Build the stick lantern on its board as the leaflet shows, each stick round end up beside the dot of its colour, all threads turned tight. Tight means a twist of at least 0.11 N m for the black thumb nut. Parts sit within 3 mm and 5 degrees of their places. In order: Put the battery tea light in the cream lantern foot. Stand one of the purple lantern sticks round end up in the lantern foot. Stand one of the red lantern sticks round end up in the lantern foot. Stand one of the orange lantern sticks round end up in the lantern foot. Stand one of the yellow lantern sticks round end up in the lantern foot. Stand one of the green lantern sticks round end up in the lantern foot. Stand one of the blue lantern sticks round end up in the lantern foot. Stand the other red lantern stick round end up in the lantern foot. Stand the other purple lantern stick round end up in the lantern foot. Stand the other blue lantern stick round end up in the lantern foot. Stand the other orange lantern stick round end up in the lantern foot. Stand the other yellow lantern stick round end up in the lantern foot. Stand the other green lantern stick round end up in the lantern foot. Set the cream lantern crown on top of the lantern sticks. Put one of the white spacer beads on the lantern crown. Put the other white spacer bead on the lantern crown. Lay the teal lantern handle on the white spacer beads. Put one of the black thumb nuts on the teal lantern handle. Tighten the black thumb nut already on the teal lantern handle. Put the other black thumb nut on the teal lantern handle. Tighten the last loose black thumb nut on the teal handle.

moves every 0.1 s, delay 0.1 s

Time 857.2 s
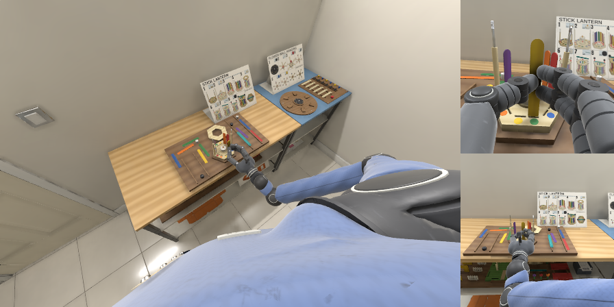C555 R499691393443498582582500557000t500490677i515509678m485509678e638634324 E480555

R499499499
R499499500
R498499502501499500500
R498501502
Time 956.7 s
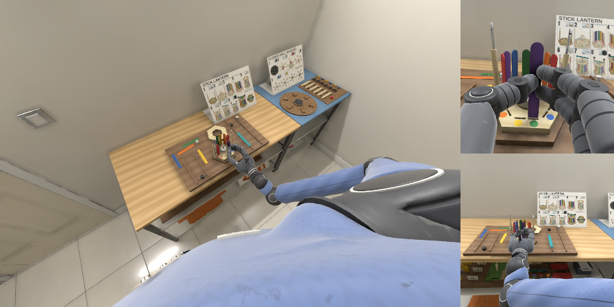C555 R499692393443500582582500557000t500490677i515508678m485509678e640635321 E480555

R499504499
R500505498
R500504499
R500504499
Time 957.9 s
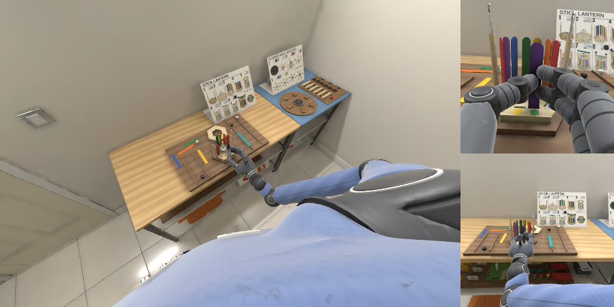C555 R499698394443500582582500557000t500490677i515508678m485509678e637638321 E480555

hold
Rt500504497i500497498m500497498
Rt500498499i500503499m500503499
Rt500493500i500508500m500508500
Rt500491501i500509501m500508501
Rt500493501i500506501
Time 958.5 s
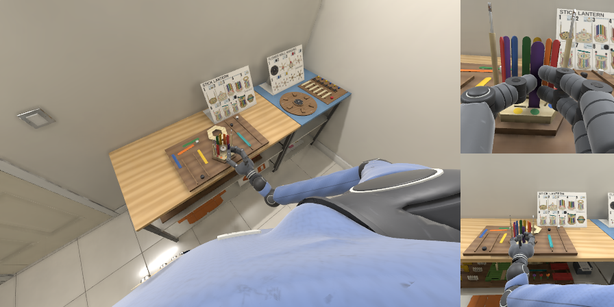C555 R499698394443500582582500557004t500486676i515513678m485513677e637638321 E480555

hold
Rm500501500
hold
R501493497
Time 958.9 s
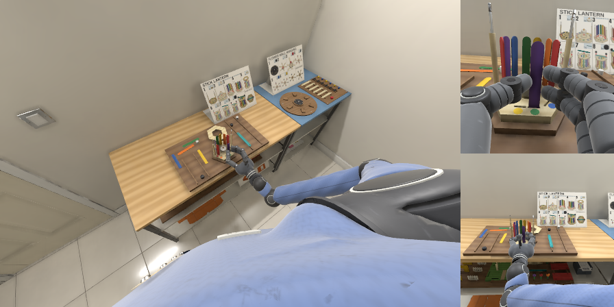C555 R499698394443500582582500557013t500481677i515517678m485517678e637638321 E480555

R503486494501499499500
R505483493506491491500
R506483494511481480500
R506484496515475474500e536433523
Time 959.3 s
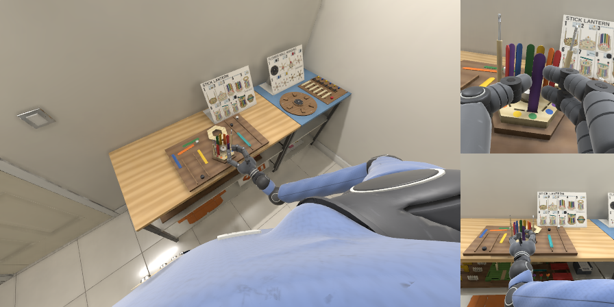C555 R500693391436502577576489563013t500481677i515517678m485517678e642632322 E480555

R504485497518472472500e532430522
R503485499520470473500
R503486499521470474500
R502486499522471476500
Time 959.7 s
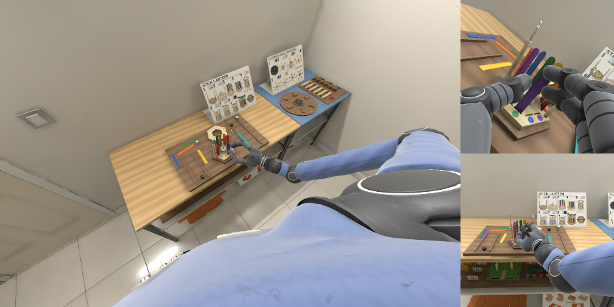C555 R501687390414515549534445576013t500481677i515517678m485517678e654606329 E480555

R501486500522471477500
R500486502522471478500
R499486503521472479500
R498486503522472480500
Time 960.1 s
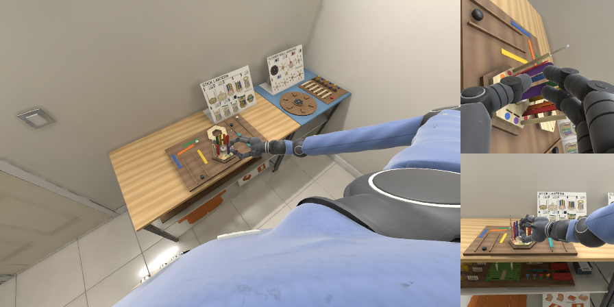C555 R501683390408533521483419556013t500481677i515517678m485517678e659587334 E480555

R496486503522470481500
R495486504522469481500
R494487505522469481500
R493487505522469481500
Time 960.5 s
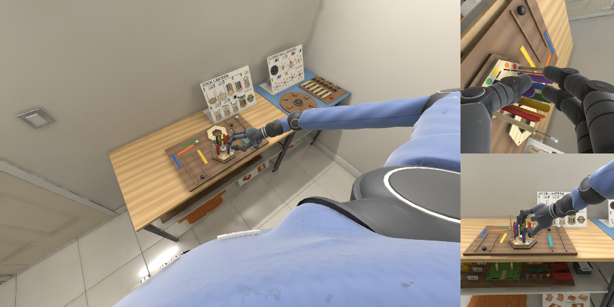C555 R500678391417555498445417511013t500481677i515517678m485517678e656578341 E480555

R492488506521468480500e467480540
R492488506521467480500e460478544
R490489507520466479500e452477547
R490490507519465478500e444475549
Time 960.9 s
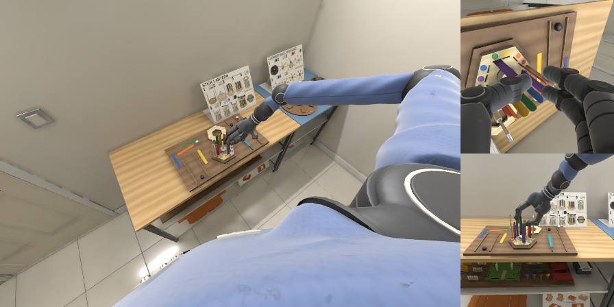C555 R498675393439578486433440457013t500481677i515517678m485517678e643570357 E480555

R489491507518465477500e433473551
R488494507516466477500e429472547
R489499505513468477500e424474543
R491504504511470477500e419478539
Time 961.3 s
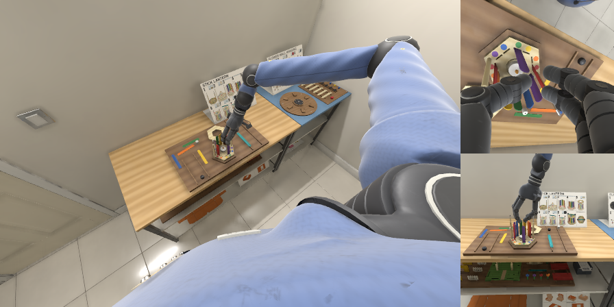C555 R494674396475596486452475416013t500481677i515517678m485517678e618560376 E480555

R493509502509474479500
R496517501506483485500
R498521499503491492500
R500518499
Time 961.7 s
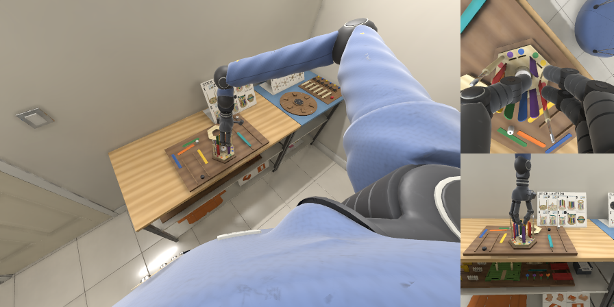C555 R493679397502600492478493403013t500481677i515517678m485517678e592553389 E480555

R500511499501499498500
hold
R498500499
hold
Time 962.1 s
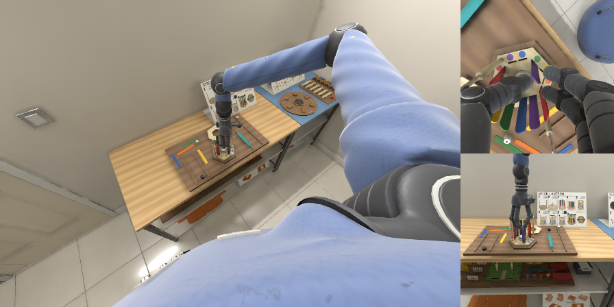C555 R493684397505600493480494402013t500481677i515517678m485517678e587556390 E480555

hold
Rt500505500i500494500m500495500
hold
Rt500505500i500494500m500495500
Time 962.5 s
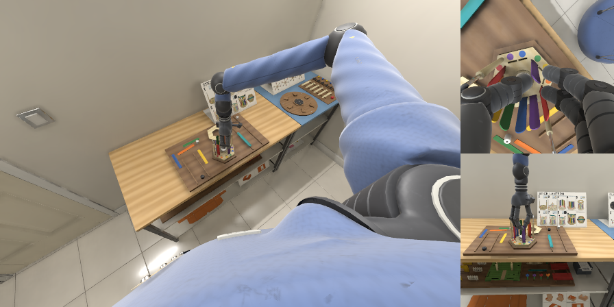C555 R493684397505600493480494402009t500483677i515515679m485515678e587556390 E480555

Rt500505500i500494500m500494500
Rt500505500i500495500m500495500
Rt500505500m500495500
R500496498t500503499i500496499m500497499
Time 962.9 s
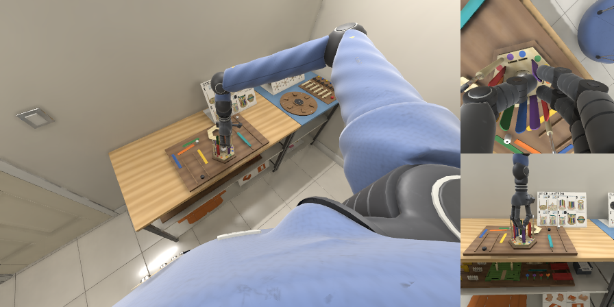C555 R493684397505600493480494402000t500489677i515508679m485509678e587556390 E480555

R500490498t500507497i500493497m500494497e501493500
R499483499500496500500t500510495i500490496m500492496
R499478501500486501500t500510495i500491496
R500479503500476501500i500491496
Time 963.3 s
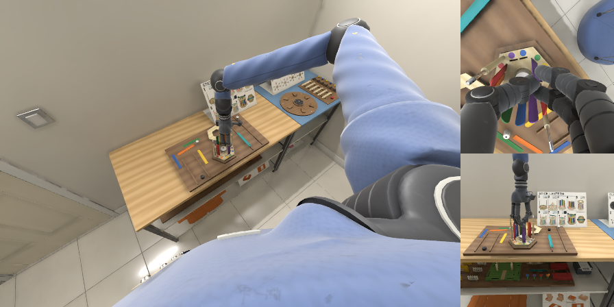C555 R493680397505600494485494401000t500493676i515506678m485505677e587553390 E480555

R501485507501466500500m500494498e489467502
R501491511501460500500e486467503
R501494513500458499500e490480502
R503498511500461499500
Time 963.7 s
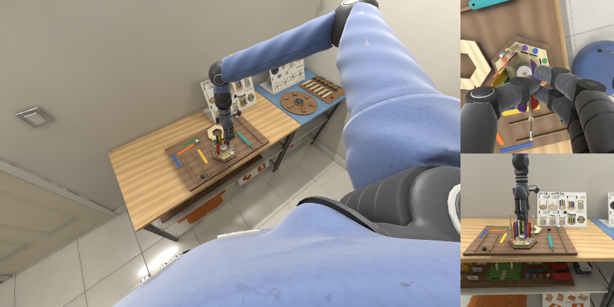C555 R494674401507600498537495407000t500493675i515505678m485504677e584542391 E480555

R506503507500468499500
R507503504500476500500
R508506501501487500500e505506499
R506506499501495500500e506510499
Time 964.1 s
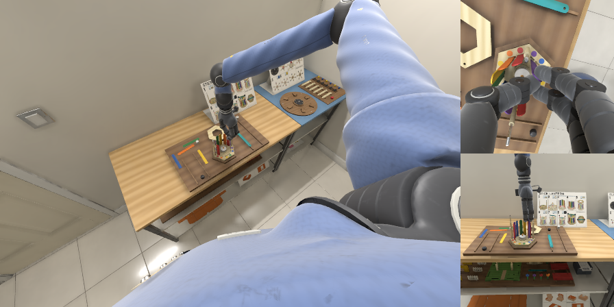C555 R496676405508600501573495432000t500493675i515505678m485504677e583539391 E480555

R503502499e505509499
Re502506500
R499498499
hold
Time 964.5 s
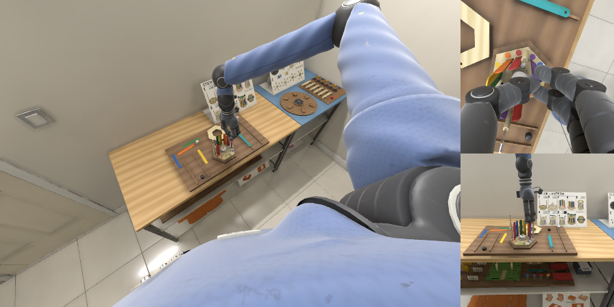C555 R498677405508600502574495433000t500493675i515505678m485504677e585541390 E480555

R499499499500501499500
R497499500500502499500
R495500501500503499500
R495500502501504499500
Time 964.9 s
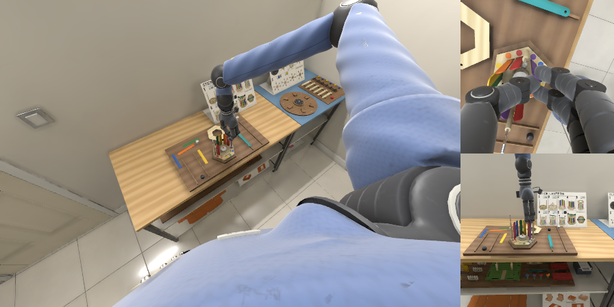C555 R497677405509600501573494432000t500493675i515505678m485504677e584541391 E480555

R495500502501504499500
R496502500
R498504499
R500504499
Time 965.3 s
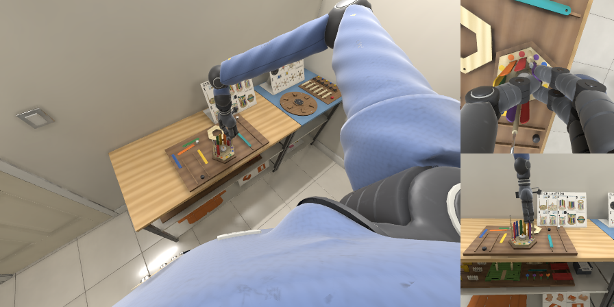C555 R496679406510599501570494429000t500493675i515505678m485504677e581542391 E480555

R500504499
R499504498
R499504498
R500504499
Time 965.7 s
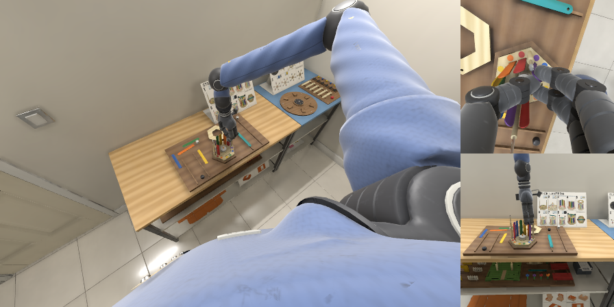C555 R495681406510599501570494429000t500493675i515505678m485504677e581544391 E480555

R500504499
R499504499
R499504499
R500503499
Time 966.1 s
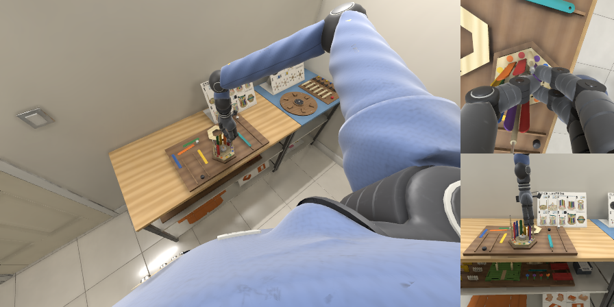C555 R495684407510599501570494429000t500493675i515505678m485504677e580545392 E480555

hold
hold
hold
Rt500504498i500495498m500497499
Rt500501500i500499500m500499500
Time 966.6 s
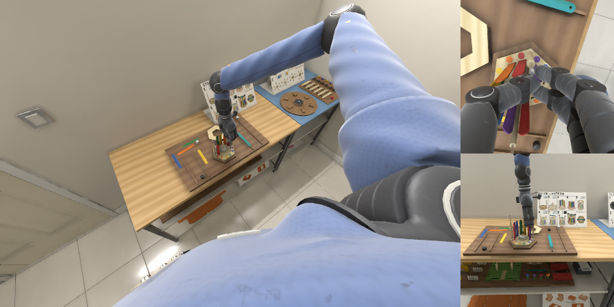C555 R496684407510599501570494429000t500493675i515505678m485504677e580546392 E480555

Rt500498500i500502500m500502500
Rt500497500i500503500m500503500
R499499498t500496500i500504500m500504500
Rt500492500i500509500m500509500
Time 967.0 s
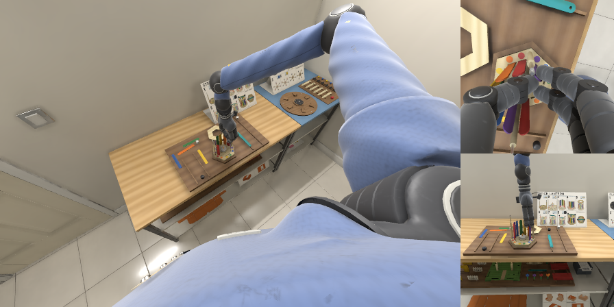C555 R496684407510599502570494429000t500490676i515508678m485506677e580546392 E480555

Rt500492501m500508501
Rt500495501m500507501
hold
hold
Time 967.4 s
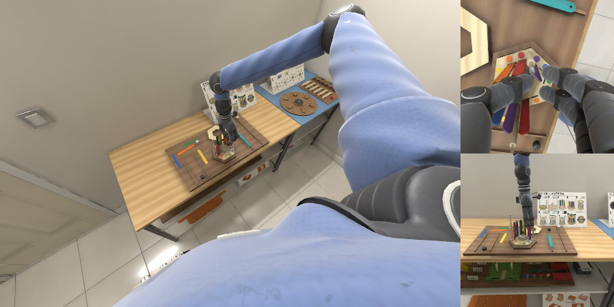C555 R496685406510599501570494429010t500482677i515516678m485514678e580546392 E480555

R500494499
R500487499m500501500
R497474498500499500500
R494458497499496500500e502476498
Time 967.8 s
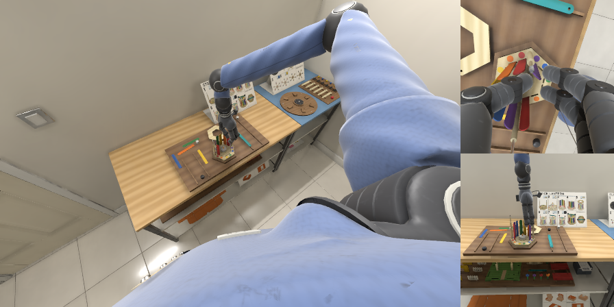C555 R496681406510599502570494429011t500482677i515516678m485516678e581545391 E480555

R482453495499491500500e491473500
R466460493498484500500e477477503
R451474491497478501500e462484505
R445492489497476501500
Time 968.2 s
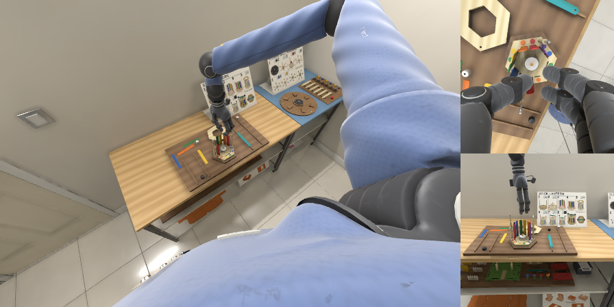C555 R485663405508600501582494443011t500482677i515516678m485516678e576534392 E480555

R443505488498476501500t500502499i500498499m500499499
R444512488498476502500t500506498i500495499m500496499
R445516488498477502500t500503499i500498499m500499499e450511503
R446519488498477502500t500505498i500496499m500496499e449512501
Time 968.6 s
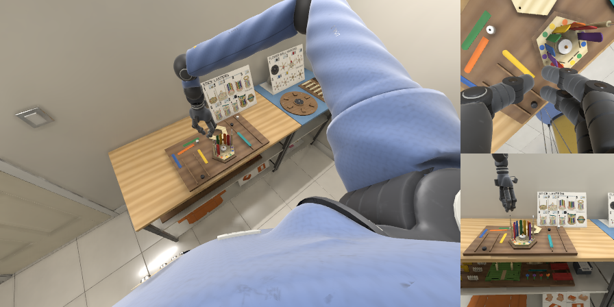C555 R461666400507600500597494477006t500486676i515514677m485514677e556533394 E480555

R446521489499476503500t500498501i500501501m500501501e451515499
R448524489499476503500e453517497
R449525489499476503500i500502501e451516494
R450528489499476503500e452520492
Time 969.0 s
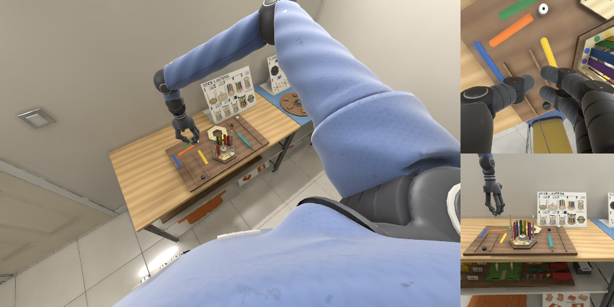C555 R437678396504600499599496513006t500485676i515514678m485514678e532540394 E480555

R452531490500476503500e455523491
R455534491500477503500e455523489
R461537491500480503500
R470538494501485502500
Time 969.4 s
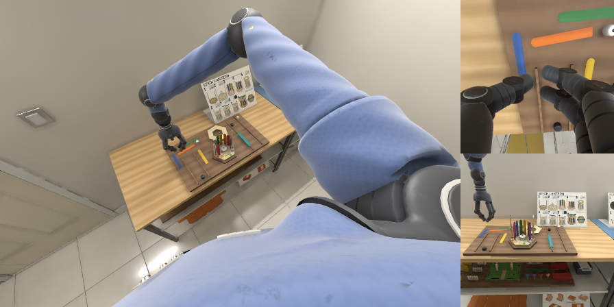C555 R417692392502600498588499547007t500484676i515514678m485515678e511548389 E480555

R482536496501491502500
R492528498
R499517499
R501507499
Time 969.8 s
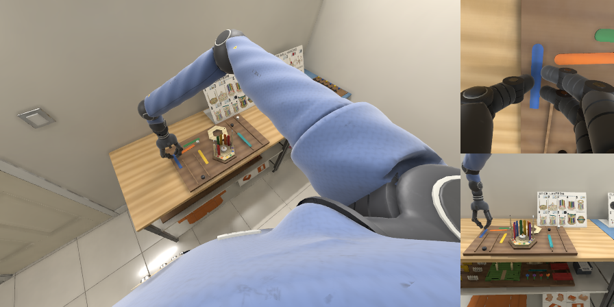C555 R410706390500600499582500557007t500484676i515514678m485515678e501558385 E480555

R501500499500500500500
hold
hold
R500500498
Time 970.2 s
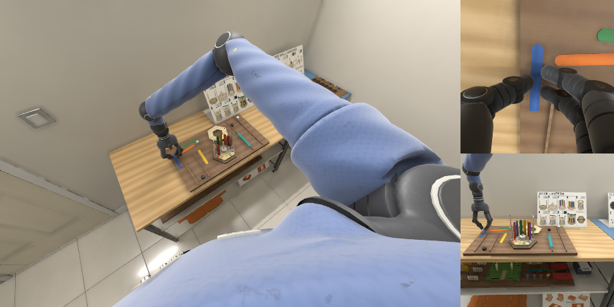C555 R410707391500600499582501557007t500484676i515514678m485515678e500560385 E480555

R500502498
R500503498
R500503498
R500504499
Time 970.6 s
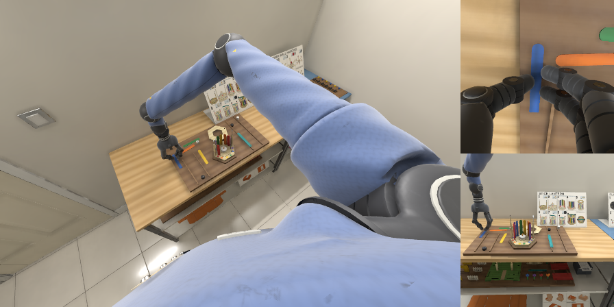C555 R410709390500600499582501557007t500484676i515514678m485515678e500560385 E480555

R500505499
R500505499
R500504499
R500504499
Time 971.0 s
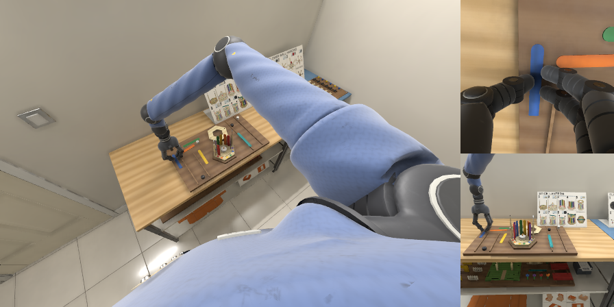C555 R410711390500600499582501557007t500484676i515514678m485515678e500562385 E480555

R499505499
R499505498
R500499499
hold
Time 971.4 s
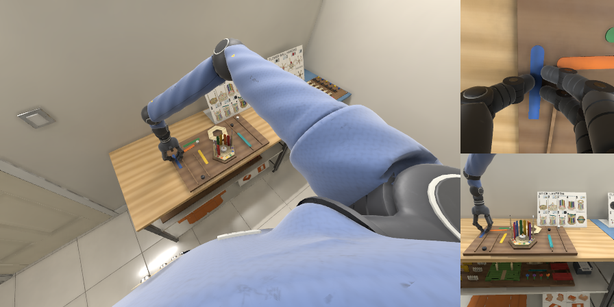C555 R410713390500600499582501557007t500485676i515514678m485515678e499564385 E480555

R500499499
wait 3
Rt500501500i500499500m500499500
Rt500504500i500495500m500495500
hold
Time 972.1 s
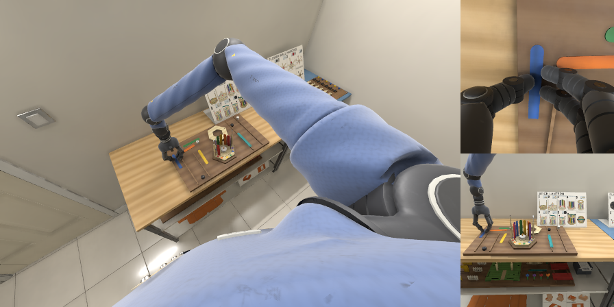C555 R410713390500600499582501557007t500485676i515514678m485515678e499563385 E480555

Rt500504500i500495500m500495500
Rt500504500i500495500m500495500
R499499498t500502499i500498499m500498499
Rt500505498i500496498m500496498
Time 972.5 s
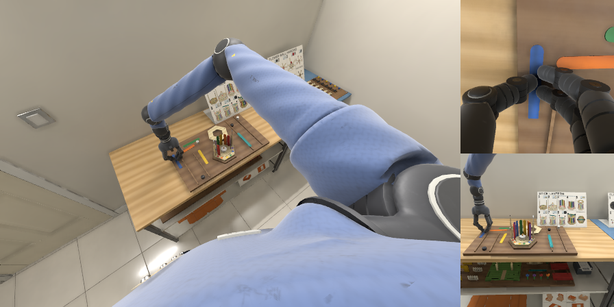C555 R410713390500600499582501557000t500489676i515509678m485509678e499563385 E480555

Rt500507496i500494497m500494497
Rt500508497
R500496499
R500493499
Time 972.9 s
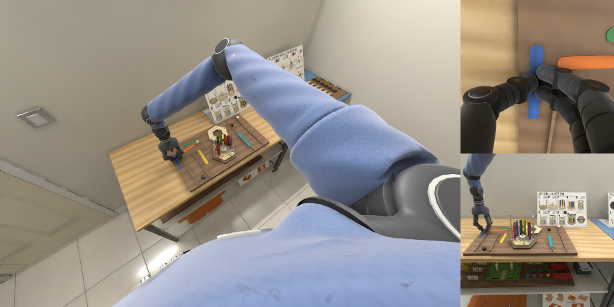C555 R410713390500600499582501557000t500490676i515508678m485508678e499563385 E480555

R499488499
R499485499
R500487499
hold
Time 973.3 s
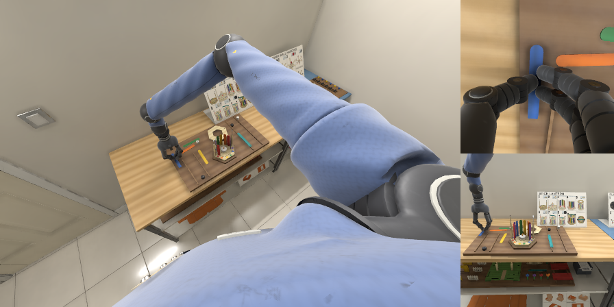C555 R410708390500600499582501557000t500490676i515508678m485508678e500560385 E480555

hold
hold
R499489499500501500500
R500478498499504502500
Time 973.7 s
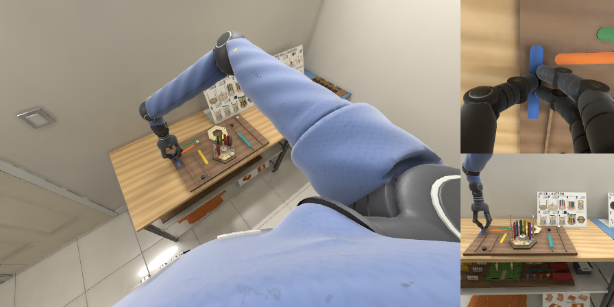C555 R410707390500600499582501557000t500490676i515508678m485508678e501560386 E480555

R503467498494514506500
R506462498489525510500
R508462499486532512500
R510468497483536511500
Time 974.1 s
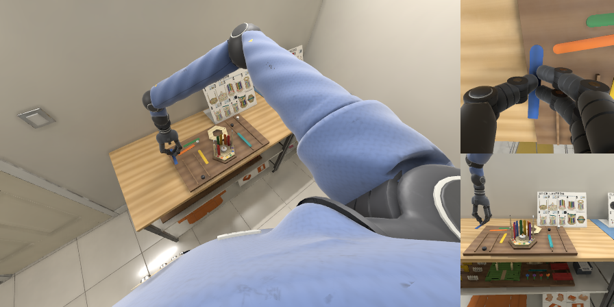C555 R412694390491599492592512538000t500490676i515508678m485508678e516556391 E480555

R511473495480537511500
R512475493478537510500
R516477491477537509500
R519480490476537508500e575536492
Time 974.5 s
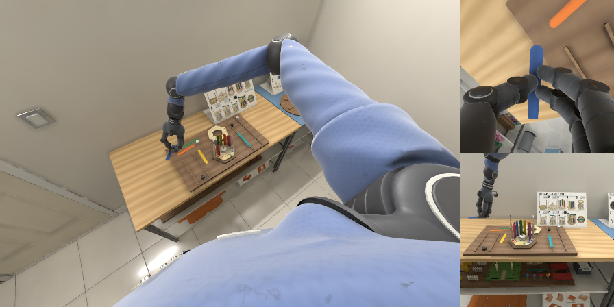C555 R415681388466591477593529480000t500490676i515508678m485508678e546566394 E480555

R523485488475536507500
R524490486473536506500
R525495486472535506500
R526499486471534506500
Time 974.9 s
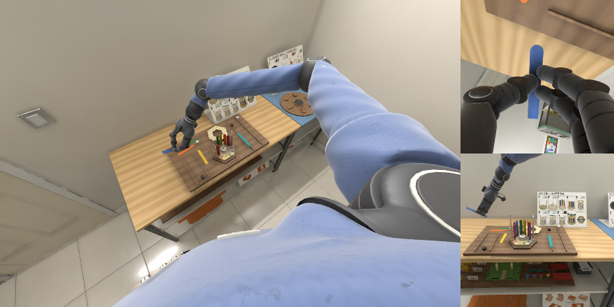C555 R424674383443577471564519425000t500490676i515508678m485508678e577581389 E480555

R526503485471533506500
R526505484470532505500e560538462
R525507484469531506500e556534460
R525508485468531506500
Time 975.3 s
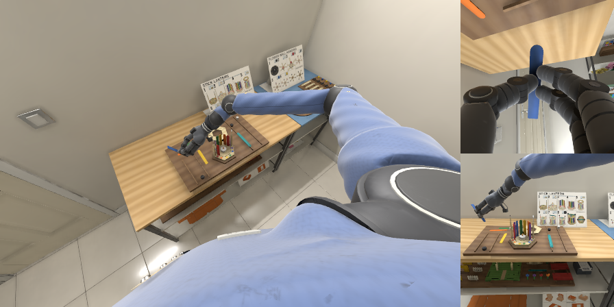C555 R435675378424560475519484403000t500490676i515508678m485508678e604599374 E480555

R525509486468530506500
R525509487468528507500
R525509487468527508500
R526508488468527509500
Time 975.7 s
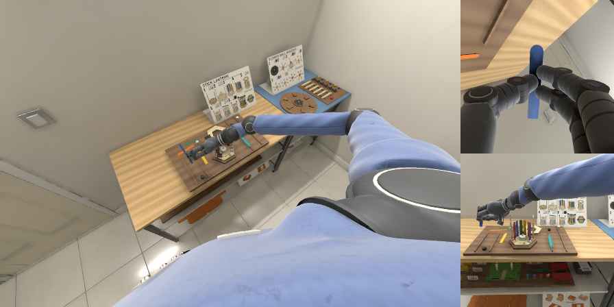C555 R445678373411544487482441422000t500490676i515508678m485508678e624611357 E480555

R526508490468526509500e535516457
R526508492468526510500e531514459
R527508494467526512500e528514459
R528508495466525513500
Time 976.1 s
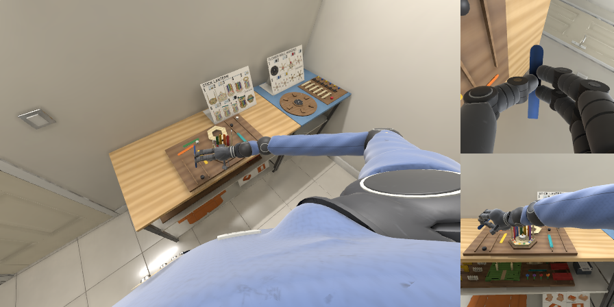C555 R456681370405530505470410469000t500490676i515508678m485508678e638618339 E480555

R528507497467525514500
R528506500467525516500
R528506503467524518500
R527505506468524519500
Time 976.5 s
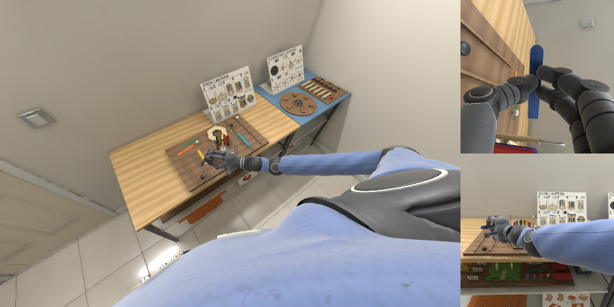C555 R469683370406519528489404526000t500490676i515508678m485508678e648623323 E480555

R526504510469524520500
R526504512469524522500e503518469
R524504514470523524500
R523503516472522526500
